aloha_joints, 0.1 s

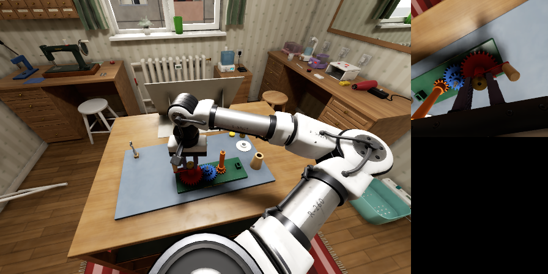R joints 60 100 -76 134 -73 93 -105, 567 52 104, 0 0 -100, -1 100 0, 25. Torso joints 588. Base. Head 0 44. Camera 252 0 543, 72 0 -70, 0 -100 0
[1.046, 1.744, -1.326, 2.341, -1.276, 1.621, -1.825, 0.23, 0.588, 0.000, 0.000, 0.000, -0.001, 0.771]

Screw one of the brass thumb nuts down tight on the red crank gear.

[1.060, 1.808, -1.347, 2.337, -1.248, 1.563, -1.387, 0.00, 0.588, 0.000, 0.000, 0.000, -0.002, 0.770]
